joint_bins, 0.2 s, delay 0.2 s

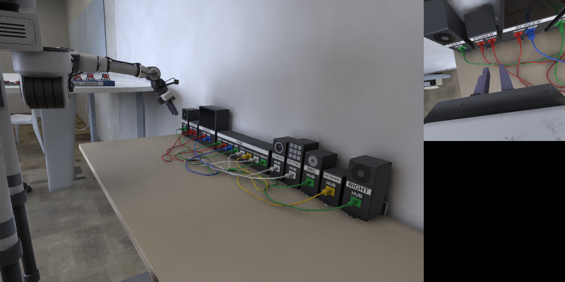R joints -82 104 100 84 -105 -51 0, 801 376 165, 52 0 -85, 0 -100 0, 21. Torso joints 613. Base. Camera 215 -871 380, 53 81 -25, 84 -54 4

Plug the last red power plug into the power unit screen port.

125 129 126 131 127 127 128 50 128 128 128 128
